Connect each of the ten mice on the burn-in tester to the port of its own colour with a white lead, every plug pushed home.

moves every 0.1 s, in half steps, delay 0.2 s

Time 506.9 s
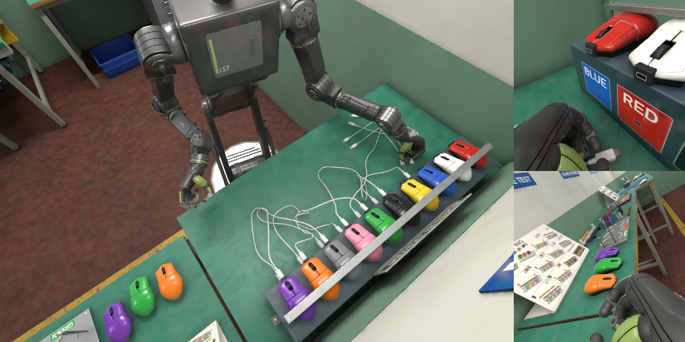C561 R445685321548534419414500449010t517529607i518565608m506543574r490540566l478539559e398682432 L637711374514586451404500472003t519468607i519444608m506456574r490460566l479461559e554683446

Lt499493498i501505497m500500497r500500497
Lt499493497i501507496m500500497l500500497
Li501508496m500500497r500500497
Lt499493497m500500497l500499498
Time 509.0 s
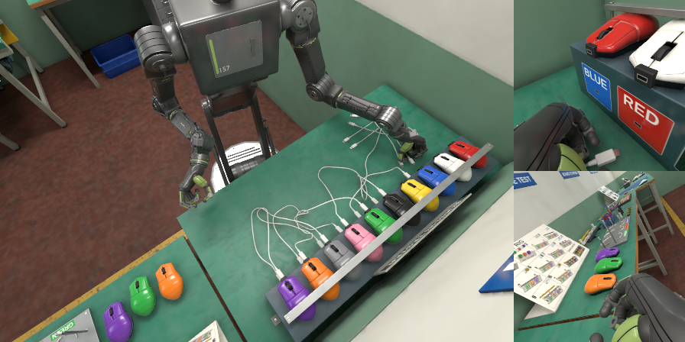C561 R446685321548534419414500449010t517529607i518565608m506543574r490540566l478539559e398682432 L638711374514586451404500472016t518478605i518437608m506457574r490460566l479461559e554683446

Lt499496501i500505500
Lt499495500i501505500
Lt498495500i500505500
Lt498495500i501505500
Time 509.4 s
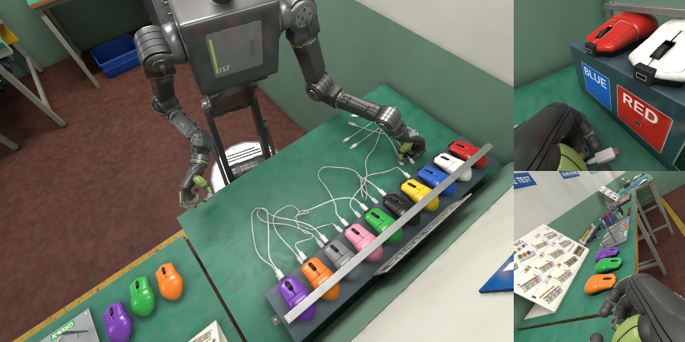C561 R446685321548534419414500449010t517529607i518565608m506543574r490540566l478539559e398682432 L637711374514586451404500472009t519473606i518442608m506457574r490460566l479461559e554683446

Lt498495500i500499500
Lt498495500i500499500
Lt499495498i501505497
Lt499491495i502511494m500500497r500500497l500500497
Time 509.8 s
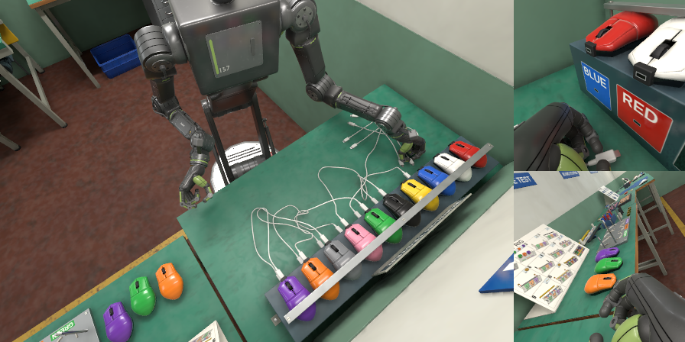C561 R446685321548534419414500449010t517529607i518565608m506543574r490540566l478539559e398682432 L637711374514586451404500472003t519469607i519445608m506457574r490460566l479461559e554683446

Lt500487493i503515491l501500497
Lm500500497
Lm500500497r500500497l501499498
Lm500500497l500500498
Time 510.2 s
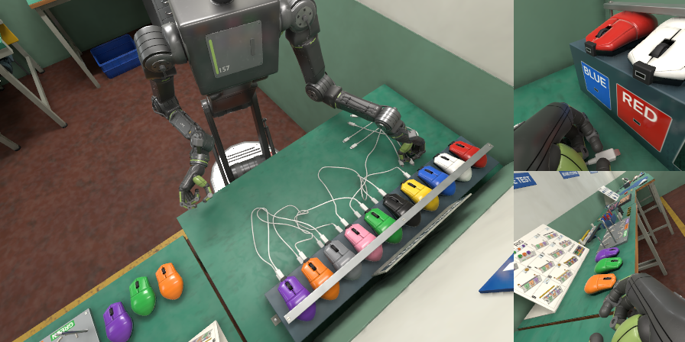C561 R446685321548534419414500449010t517529607i518565608m506543574r490540566l478539559e398682432 L637711374514586452404500472002t520468607i519444608m506456571r491460563l479461557e554683446

Lm500500497r499500497l500500498
Lm500500497r499500497l500500498
L500508503501500501500
L500496503t499487492m500500497r500499497l500499498
L502482504500498500500
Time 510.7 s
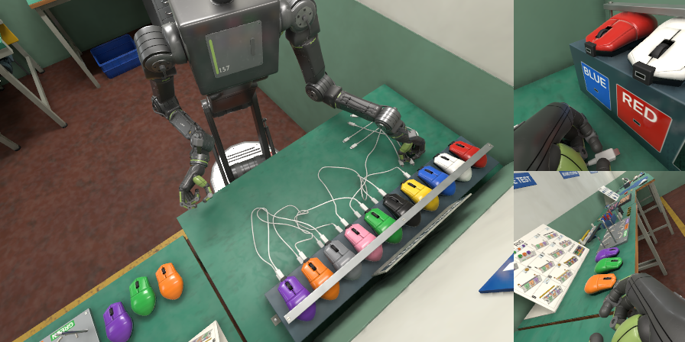C561 R446685321548534419414500449010t517529607i518565608m506543574r490540566l478539559e398682432 L637711374514586452404500472002t520468607i519444608m506456567r490460560l479460554e554683446

L508460518499490499500t499489493i503513493m500500497l500499498
L515444537499480499500t499493495i502509495m500499498r500499499
L525444560497468497500t498495496i501507496l500499499
L534456570497460497500m500499499r500499499
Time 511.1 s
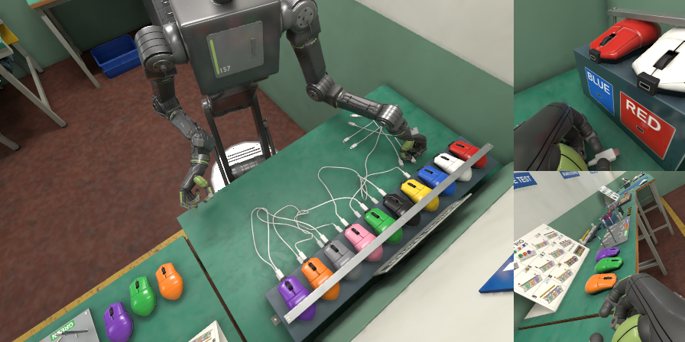C561 R446685321548534419414500449010t517529607i518565608m506543574r490540566l478539559e398682432 L638709375514586452404500471002t520468608i519445608m506456565r490459557l478459552e554683446

L538484545499466499500t498494495i501508495r500498499
L539508511499476499500t499493495i502510494
L531520490499486499500t499494495i502509495
L519518482t499495496i502508496
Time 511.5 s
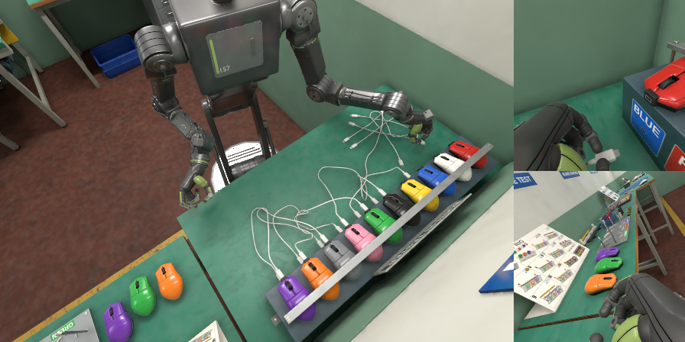C561 R446685321548534419414500449010t517529607i518565608m506543574r490540566l478539559e398682432 L646699388528585456415500447003t519467607i518444609m506455563r490458556l478458551e554682444

L506510487
hold
hold
hold
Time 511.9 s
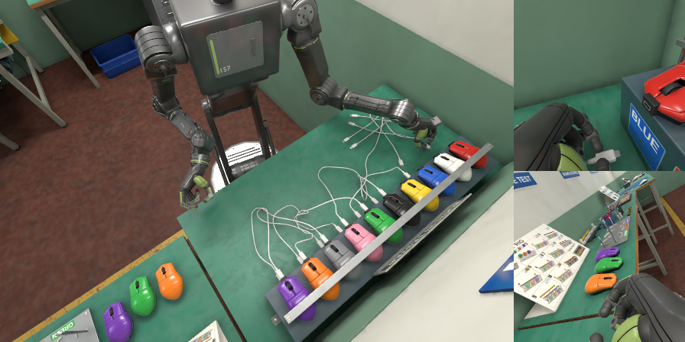C561 R446685321548534419414500449010t517529607i518565608m506543574r490540566l478539559e398682432 L651703385531585457419500441003t519467607i520444609m506455562r490457556l478458551e556681439

L511494488500492503500
L521492476499484504500
L520492475i501509494
L513496479500496500500i500508495
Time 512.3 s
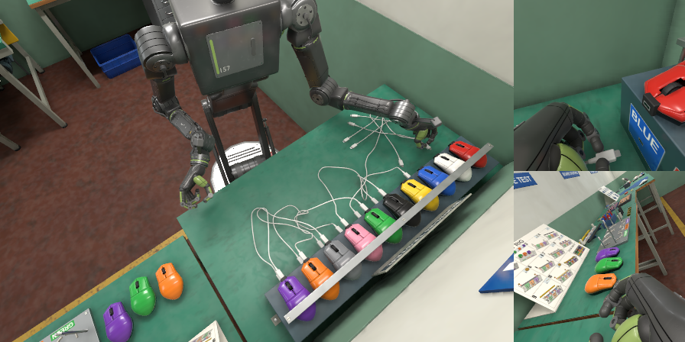C561 R446685321548534419414500449010t517529607i518565608m506543574r490540566l478539559e398682432 L651703385531585457419500441003t519467607i520444609m506455562r490457556l478458551e557680437

L508498488
L504498493
L503498494
L504496493
